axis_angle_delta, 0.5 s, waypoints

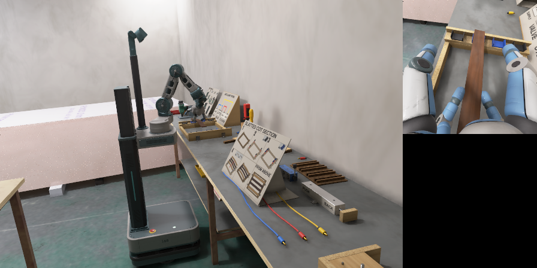R 380 304 125, -6 69 -72, 82 -37 -43, 118, tips 0 -93 157, 93 0 158, 0 44 159, -27 0 158. Base. Camera -42 -2009 597, 19 95 -25, 98 -21 -7

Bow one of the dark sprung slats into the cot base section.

position: 0.2 -0.2 -1.8; rotation: 0.30 -0.91 0.28 1.6; gripper: 10.4; thumb: 0.0 0.0 0.0; index: 0.0 0.0 0.0; middle: 0.0 -1.7 -0.5; ring: 1.0 0.0 -0.4
